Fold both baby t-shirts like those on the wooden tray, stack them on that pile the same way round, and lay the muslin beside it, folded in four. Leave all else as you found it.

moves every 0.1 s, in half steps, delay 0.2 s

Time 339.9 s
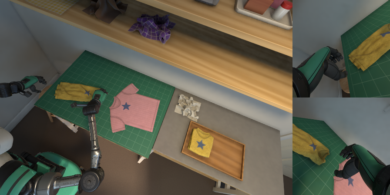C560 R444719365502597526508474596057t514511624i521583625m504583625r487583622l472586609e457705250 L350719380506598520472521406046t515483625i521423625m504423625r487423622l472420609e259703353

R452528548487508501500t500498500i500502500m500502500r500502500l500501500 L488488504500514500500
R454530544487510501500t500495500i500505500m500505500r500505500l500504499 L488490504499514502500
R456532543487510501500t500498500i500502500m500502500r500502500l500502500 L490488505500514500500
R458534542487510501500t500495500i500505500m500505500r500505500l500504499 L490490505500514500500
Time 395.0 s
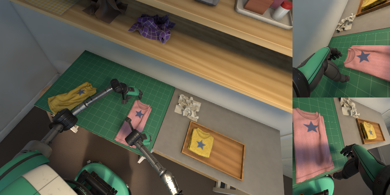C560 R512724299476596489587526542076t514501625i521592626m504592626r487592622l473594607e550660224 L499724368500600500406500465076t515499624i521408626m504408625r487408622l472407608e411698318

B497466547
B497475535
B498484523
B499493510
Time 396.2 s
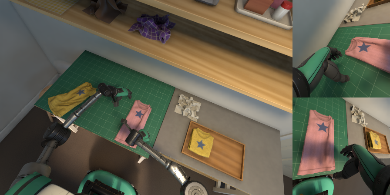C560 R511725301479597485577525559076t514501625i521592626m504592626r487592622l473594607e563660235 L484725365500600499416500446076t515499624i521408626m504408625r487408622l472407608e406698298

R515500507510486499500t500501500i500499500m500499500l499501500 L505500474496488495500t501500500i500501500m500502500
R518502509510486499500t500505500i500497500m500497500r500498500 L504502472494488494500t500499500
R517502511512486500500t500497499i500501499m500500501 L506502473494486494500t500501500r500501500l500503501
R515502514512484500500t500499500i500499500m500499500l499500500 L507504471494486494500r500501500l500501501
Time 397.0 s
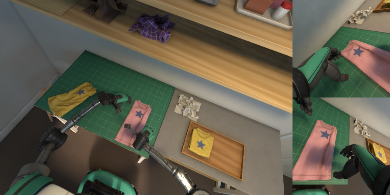C560 R517725307482598496563514576069t515505625i521589626m504589625r487590622l472591609e569662228 L487726354509599494428502431067t515493624i521412626m504411625r487410622l472409609e400705295

R514506523513482502500t500502500m500499500r500499500 L513508473494488494500r500501500
R513508525512480503500t500510500i500495500m500497500r500498500l500499501 L513508473494488494500t500501500m500500499r500501500
R513508525511480502500t500500499i500501500m500499500 L514512475494490494500i500501500m500501500r500501500l499496499
R513508525511482502500t500507500i500496500m500496500l500498501e508504488 L514514478497490493500i499500500r500502500l499498499
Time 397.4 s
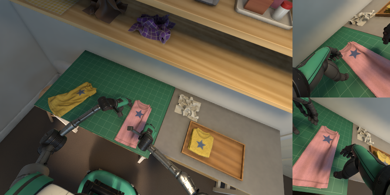C560 R520727312481598503552507585067t515506625i521588626m504588625r487589622l472590609e571665224 L490727348515598491435504424065t515493625i521413626m504413625r487412622l473414610e399709292

R509512527511482502500t500497500i500500499m500499500 L515518477497492493500t500495500i500502500m500502500
R506516530509482504500t500499500i500498500m500499500r500498500l500498500 L514522478496492495500t500499500m500502500l500499500
R502520530509484504500l500501499 L515522481496494495500t500494500i500503500r500501500l500501500
R500522529509484504500t500500499i500499500l500500499 L513522484498494496500t500501500i500501500m500502500r500501500
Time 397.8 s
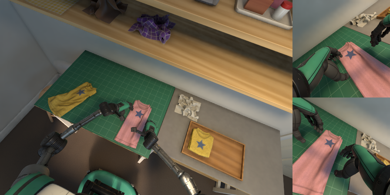C560 R522729318479598507539502592059t515510625i521585625m504585625r487587622l472588609e572666222 L493731343521597490440505420062t515491625i521414626m504414625r487414622l472412609e398713290

R499522528508486503500t500501500m500499500l500499500 L511522486498494496500t500501500m500501500r500501500
R498520525506488502500t500502500i500499500m500498500r500498500 L511520486499496497500t500501500r500502500l500501500
R497520522506488502500l500498500 L510518488499496497500i500501500m500501500
R499516521505490503500m500499500l500499500 L510514492r500501500
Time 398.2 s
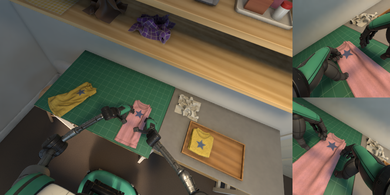C560 R522734324476597510528497596060t515509624i521584625m504585625r487585622l473587609e572670224 L496735340524596489444505417060t515490625i521416626m504416625r487415622l473414609e399716287

R498510513503494502500 L506508494499498497500
R499502504
hold
hold
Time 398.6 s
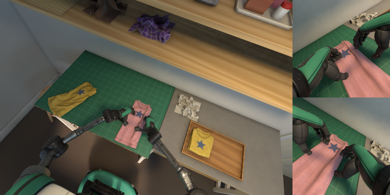C560 R522737328474596511522495597058t515510624i521584625m504583625r487584622l473586609e570672226 L497738338526596490446506416058t515490625i521417626m504416625r487416622l473414609e399718286

hold
hold
R494504506 L495504504
R487508508 L490510505
R483514511 L485516505499500502500
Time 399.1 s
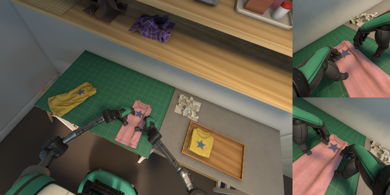C560 R522737328474596511522495597058t515510624i521584625m504583625r487584622l473586609e570672226 L497738338526596490446506416058t515490625i521417626m504416625r487416622l473414609e399718286

R486518510 L487518506
R491522506e490504512 L491522503
R496524502 L494524501
R498522499 L498522499
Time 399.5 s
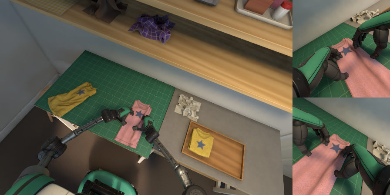C560 R519740330474596511522495597058t515510624i521584625m504583625r487584622l473586609e568674229 L494742340525596489446505416058t515490625i521417626m504416625r487416622l473414609e398719285

R501520498 L498518499
R502510501 L500508500
hold
L500500500
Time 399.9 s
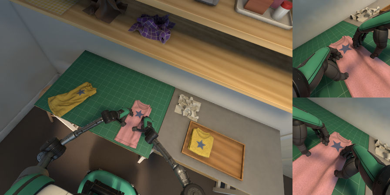C560 R519745330474596511522495597058t515510624i521584625m504583625r487584622l473586609e567675230 L494746339525596489446505416058t515490625i521417626m504416625r487416622l473414609e397720283

R498498499
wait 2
R500500500 L500500500
R498504499 L501502498
R497506501 L501504498
R497506501 L501504498
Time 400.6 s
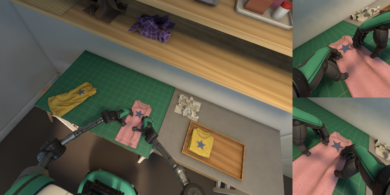C560 R519745330474596511522495597058t515510624i521584625m504583625r487584622l473586609e567676230 L494746340525596489446505416058t515490625i521417626m504416625r487416622l473414609e397720283

L500504500
R498506499 L500504500
R497506501r500501499 L501504498
R497508501 L501504498
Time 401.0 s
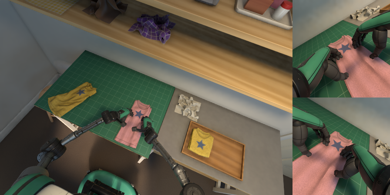C560 R519746331474596511522494597058t515511624i521584625m504583625r487583622l473586609e567676230 L494747339525596489446505416058t515490625i521417626m504416625r487416622l473414609e397720283

Rt500503500i500499500m500499500r500496500l500496500 Lt500497500i500502500m500501500r500504500l500504500
Rt501511500i500494500m500497500r500494500l500494500 L502502501t500487499i500507500m500504500r500506500l500506500
R500506500t502520498i500490499m500495499 L502504501t501477497i500512499m500507499
R500506500t502527495i500486498m500492499r500496500l500496500 Lt501474495i500514498m500509499r500505500l500504500
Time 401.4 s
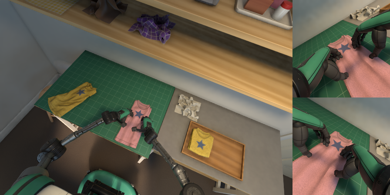C560 R519746331474596512522494597057t515511624i521583626m504583625r487582621l473584609e567677230 L494748339525596489446505416056t516488625i521418626m504417625r487418622l473417610e397720283

Rt501524494i500487498m500490499r500494500l500495500 L500502500501500498500t501480495i500513498m500510499r500507500l500506500
Rt500511498i500492499m500491500r500492500l500493500 L500502500t500494498i500507499m500508499r500509500l500509500
R499506497500500500500t500501500i500497500m500494500r500494500 Lt500502501i500502500m500505500l500506500
Rt499490503i500503501m500499500r500499500l500499500 L500504500t499511503i500496501m500500501r500501500l500501500
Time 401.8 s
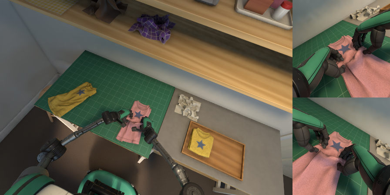C560 R518746331474596512522494597018t517538620i521568624m504575624r488576621l473577609e567677230 L495748339526596490446506416016t517461620i521434624m504427624r487425622l473424610e397720283

R499506497500502500500t499484504i500506502m500501501 L500504500500500500500t499515504i500493502m500498501r500498500l500497500
Rt498484503i500506501r500502500l500502500 Lt499515503i500493501m500497501r500497500l500496500
R498508499500500500500t499491502i500502501m500498501r500499500l499500500 L500504500501500498500t499509502i500498501m500499501r500499500l500499500
R500508500t499495501 Lt499505501
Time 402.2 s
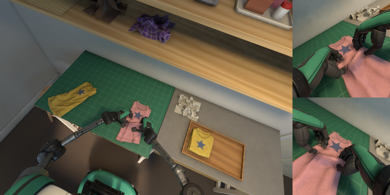C560 R518746331475596513523493597028t516528623i521570625m504573624r488573621l473575609e567677230 L495748339526596490446506416029t516473623i521430625m504429625r488428621l473426610e397721282

R500508500500500500500t499499501i500497500m500496501r500497500l500497500 Lt499500500i500500501r500504500l500505500
R499508497t500508499i500495499m500499500r500495500l500494500 L500504500500500500500t500490499i500504499m500502500r500506500l500506500
R499508497500500500500t501518496i500491498m500496499 Lt501481496i500509498m500504499
Rt502526492i500488497m500494498r500496500l500496500 L500506500503500499500t502474492i500513496m500507498l500503500
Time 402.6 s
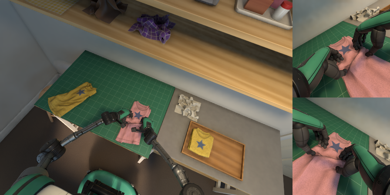C560 R518746331475596514523492597031t516524624i521570625m504571625r488571621l472573609e567677230 L495748339527596491446507416033t516476624i521429626m504429625r488429622l473428610e396721282

R501506498502500501500i500490497m500493498r500496500l500497500 Lt502480493i500511497m500507498r500504500l500503500
Ri499492498m500493499r500495500l500497500 Li500508498m500506499r500504500l500504500
R499508497501500498500l500497500 L499504497500500500500t500494498m500505499r500504500
Rt501510496i499491498m500495499r500496500l500497500 L499504497501500498500t500494498i499506499m500504500r500504500l500503500
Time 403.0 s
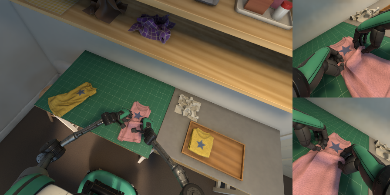C560 R518746331475596515522491597007t517542620i521562624m504566624r488567621l472568609e567678230 L495748339527596493445509417001t517454618i521440623m504435623r488434621l473433610e396721282

R501508498500500500500t501511496r500497500l500497500 L500506500t500492497i499507498r500505500l500503500
Ri500490497m500496499r500497500 Li499508498m500503500l500503500
R501508498502502501500t501512495i500490497m500495499r500497500l500498500 L500506500500500500500t501491497i500509498m500504500r500505500l500503500
Rt501513495i500489497r500497500l500498500 L498506499501500498500m500503499
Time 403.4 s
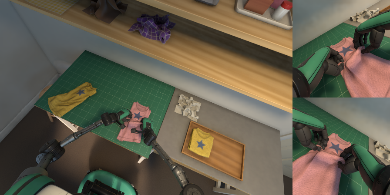C560 R518746331476596516522489597006t517542620i520562624m504564624r488563621l472564609e567678229 L495748339528596494445511417000t517453619i520440624m504439623r488437622l473437610e395722281

R499510497r500497500 Lt501490496i500510497m500504499r500504500l500503500
R499510497500500500500r500497500 Lt501489495i499511496r500504500
Rt501514494i500488496m500495499r500497499l500499500 L500508500501500498500r500504498
R502508497502500501500r500497499 Lt501488495m500503499r500504498l500501500
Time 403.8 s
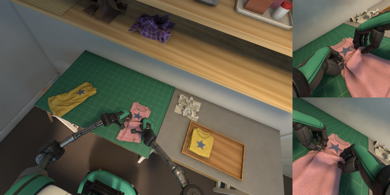C560 R518746331476595518522487597005t517542621i521562625m504563624r488562622l473562609e568679229 L495748339529596495445512417000t517453620i521440624m504442623r488440622l473440610e395722281

Rl500499500 L499506497i500512496
R499510497500502500500l500499500 L499504497500498500500r500501500l500501500
Rm500495498 Lm500503499
R501508498 L500506500m500504499r500501500l500501500
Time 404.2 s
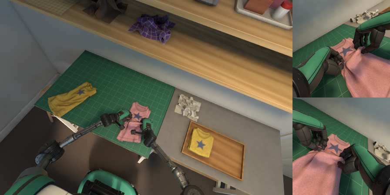C560 R518746331476595520522486596004t517542621i522561625m504562624r488561621l473561609e568679228 L495748339530595496445514417000t517453620i521440625m504442623r488443620l473441610e394722280

R501508498t501515494 Lt501488494
Rm500495499
Li499513495l500501500
hold
Ri499487496m500494498l500499500
R501504498 L500502500
R502496497 L497494501
R504488498t501515493 L497482501t501487494
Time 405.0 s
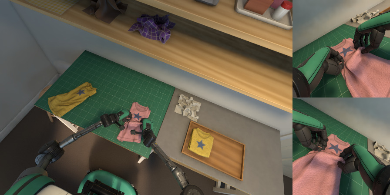C560 R518746331476595520522485596004t517543621i522562625m504562624r488560621l473560609e568680228 L495748339530595497446514417000t517453620i521440625m504443623r488443621l473443610e394722280

R504476498t501516493r500498500 L497472501r500501500
R504470498 L497466501
R504468498 L496466502
R503472499497498501500r500498500l500499500 L496470502498500499500r500501500
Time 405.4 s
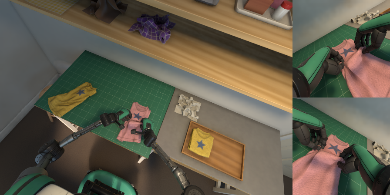C560 R519744330476595519523486596004t517542621i522561625m504561624r488559621l473559609e569678227 L494745339530595496446514417000t517453620i521440625m504444624r488444621l473443610e394722281

R503476499 L496476502
R501484498i499487496 L497482501
Rr500498500 Lr500501500
Rm500494498
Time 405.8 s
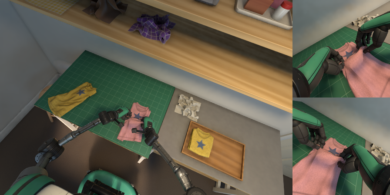C560 R519738330476595518522487597004t517542622i522561625m504562624r488557621l473559609e569675226 L494739340531595495446513417000t517453620i521440625m504444624r488445621l473443610e394720283

R500498500i499486495
Rt501517493r500498499 Lr500501500
Rm501494498l500499500
R500500500
R500502500 L500500500t500494498i500510497m500501500r500498500l500498500
Rm500493497 L500502500501502503500t499506502i500504499m500498501r500494501l500495500
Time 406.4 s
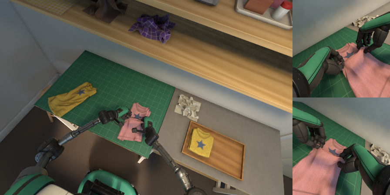C560 R519737330476595518522487597004t517542622i522561625m504561625r488554620l473558609e570675226 L494738340530595495446513417000t517453620i521440625m504444624r488446621l473443610e394720283

R500504500 L502502501t498520504i500494501m500490502r500487501l500489500
R500504500 L503502499499502502500t498515503i500498500m500495501r500494501l500495500
R500506500t501518492 L501502498499500502500t499516503i500492501m500492501r500492500l500493500
R500506500502502501500 L501502498498500503500t500504501i500499500m500499500r500499500l500499500
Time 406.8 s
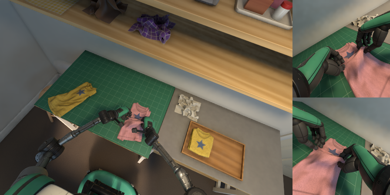C560 R519738330476595518522487597004t517542622i522561625m504561625r488554620l473557609e570675226 L494739340529596495445513417011t516464623i521439625m504438625r488438622l473436610e394719283

R500506500 L501502498t500507500i500493500m500494500r500493500l500493500
R500506500 L501504498499502502500t500500499i500499500m500499500r500499500l500498500
R500506500 L501508498501502503500t500506500i500494500m500494500r500494500l500494499
R500506500 L501510498499502504500t500510500i500490500m500490500r500490500l500490499
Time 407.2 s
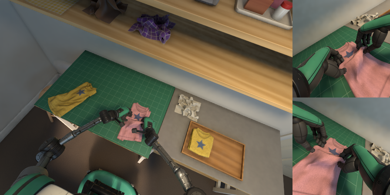C560 R519739330475595519523487596004t517542622i522561625m504561625r488554620l473557609e570676226 L494739340528596494445511417026t515474625i521433625m504433625r488432622l473431610e395719284

R500504500502500501500 L501514498t500512500i500489500m500489500r500489500l500489500
R500504500 L503516499498500503500t500508500i500492500
R500504500 L503518499497500505500r500497500l500497500
R500504500 L501518498498502506500
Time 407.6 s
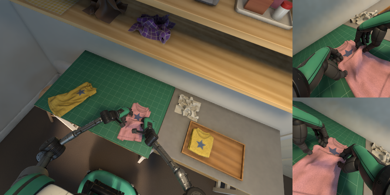C560 R519740330475595519523486596004t517542622i522561625m504561625r488554620l473557609e569677226 L494742339525597493444509418046t515484624i521423626m504423626r488422622l473420609e396719284

R500504500 L500516500499502504500
R498504499 L500512500
L500506500499500502500
hold
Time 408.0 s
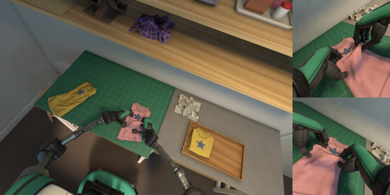C560 R519741330475595520523486596004t517542622i522561625m504561625r488554620l473557609e569678226 L494746339522597492443506418050t515486624i521421625m504421626r488421622l473418609e397719284

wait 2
L500500500
L501502498
L501504498
hold
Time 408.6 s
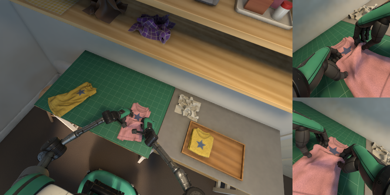C560 R519742330475595520523486596004t517542622i522561625m504561625r488554620l473557609e569678226 L494746339521597491443505418050t515486624i521421625m504421626r488421622l473418609e397719284

L500502500
L500504500
L501504498t500496500i500502500m500501500r500505500l500505500
L503504499t501491499i500504499m500502499r500506500l500506500
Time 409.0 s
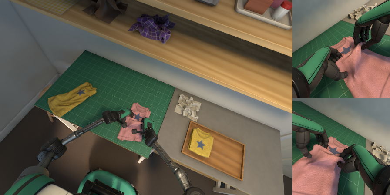C560 R519742330475595520523486596004t517542622i522561625m504561625r488554620l473557609e569678226 L494747339521597491443505418050t515486624i521421625m504421626r488420622l473418609e398720284

Lt501484498i500508499m500505499
L502502501t502477495i500512498m500507499r500504500l500503500
L500502500501500498500t501478494i500513498m500508499r500504500l500504500
L500502500t501486496m500507499r500505500l500505500
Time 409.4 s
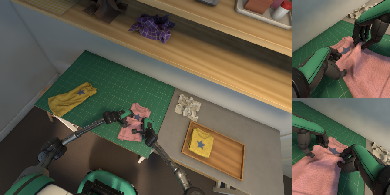C560 R519742330475595520523486596004t517542622i522561625m504561625r488554620l473557609e569678226 L495748339521597491443505418034t516474623i521427625m504424625r488426622l473424609e398720283

L500502500t500496500i500505500m500506500r500506500l500506500
L502502501503500499500t499503502i500501501r500506500l500506500
Lt499505503i500500501r500506500l500505500
L500502500t499505502m500502500r500505500l500505500
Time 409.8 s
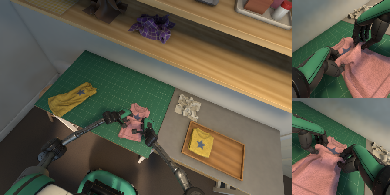C560 R519742330475595520523486596004t517542622i522561625m504561625r488554620l473557609e569678226 L495748340522597492443506418010t516459620i521437624m504432624r488431622l473430609e398720283

L500504500t500505501l500502500
L500504500501500498500t500506502i500498501m500500501r500500499l500499500
Lt499508502m500500501r500498499l500497500
L500502500501500498500t499503502m500499501r500502500l500501500
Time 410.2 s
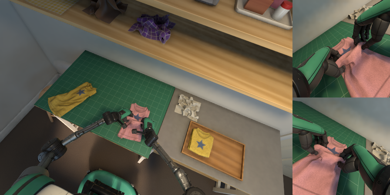C560 R519742330475595520523486596004t517542622i522561625m504561625r488554620l473557609e569678226 L495748340522597493442508419015t516465622i521436624m504434624r488436622l473435609e398720283

Lt500493498i500504499m500501500r500503500l500503500
L502504501501500498500t501483495i500509498m500504499r500504500l500504500
Lt502477491i499512496m500506498
L500502500503500499500l500502500
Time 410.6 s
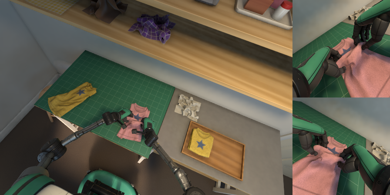C560 R519741330475595520523486596004t517542622i522561625m504561625r488554620l473557609e569678226 L495748340523597494443509419015t516465623i521437625m504435625r488437622l473436609e397720283

L500502500t502486494i499509497m501505498r500503500l500502500
L500504500501500498500
L500502500501500498500t502486494
L500502500501500498500i500510497m500504499l500501500
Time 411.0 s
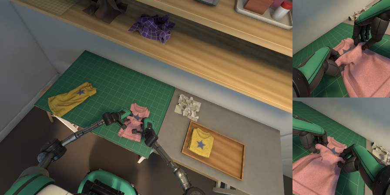C560 R519742330475595520523486596004t517542622i522561625m504561625r488554620l473557609e569678226 L496748340524597496443511419004t516458621i520439624m504438624r487439622l473438609e397721282

L500504500501500498500r500502500
L500504500503500499500t502485494m500505499
L500504500503500499500i500511497l500501500
hold
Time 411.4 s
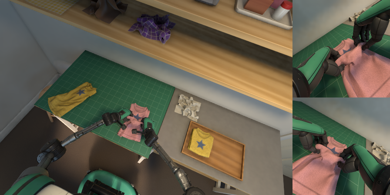C560 R519741330475595520523486596004t517542622i522561625m504561625r488554620l473557609e569678226 L496748340526597497443513419004t516458621i521440624m504439624r487440622l473439609e397721282

Lt502484493r500502500l500501500
Li499512496m500505499l500501500
Lr500502500
Ll500501500
L498504499t502483493m500505498r500502499
hold
Li499512496r500502499l500501500
Lm500506498r500502500
Lt502483492i499513496
hold
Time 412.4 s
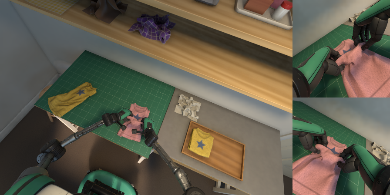C560 R519741330475595520523486596004t517542622i522561625m504561625r488554620l473557609e569678226 L496748340526597498443514419003t516458622i521440625m504440624r487442622l473442609e396721282

Lt502482492
Lr500502500
Li500513495l500501500
Lm501506498
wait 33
R500494500 L497498501498498499500
R501486498 L496490502
R503480499e503482499 L493482503498498499500
R503478499499498497500 L493476503498498499500
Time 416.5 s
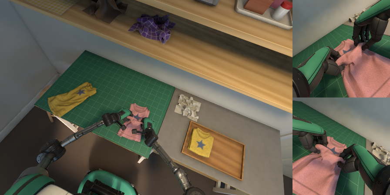C560 R519741330475595520523486596004t517542622i522561625m504561625r488554620l473557609e569678226 L496748340526596498443514419003t516458622i521440625m504440625r487443622l473443609e396721282

R500474500 L493472503498498499500
R498472499 L495470504499498497500
R500470500 L496468502498498499500
R503470499 L497466501498498499500
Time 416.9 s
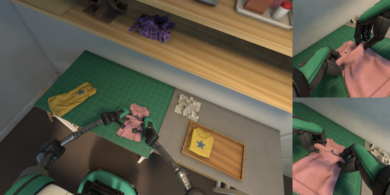C560 R519737330476595519522486597004t517542622i522561625m504561625r488554620l473557609e570674226 L495744341527596498444514418003t516458622i522440625m504440625r487444622l473443609e396721282

R503468499 L498464499
R501468498499500497500 L498466499
R500468500 L499464502498500499500
R500468500 L499464502
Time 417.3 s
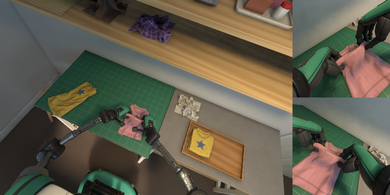C560 R520730330476595519522486597004t517542622i522561625m504561625r488554620l473557609e570672225 L494737341528596497446514417003t516458622i522440625m504440625r487444622l473443609e396719284

R500470500 L498468499
R500472500 L498468499
R500474500 L498470499500498500500
R501476498 L500474500
